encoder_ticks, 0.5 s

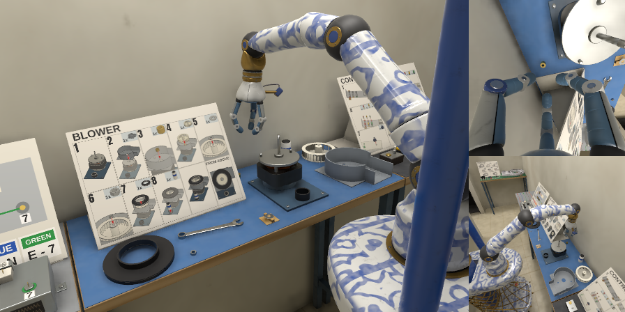R joints -5 45 15 58 -4 76 -129, 634 151 991, 1 12 -99, -82 56 6, 36, tips 0 -29 146, 21 12 146, -22 13 146. Torso joints 494. Base. Camera -359 518 1351, 88 -28 -39, -33 -94 -7
1996,2558,2221,2702,1999,2918,577,36,0,-29,146,21,12,146,-22,13,146,494,0,0,2048

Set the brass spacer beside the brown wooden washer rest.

1977,2596,2218,2700,1991,2886,593,30,0,-24,147,21,12,147,-21,12,147,494,0,0,2048
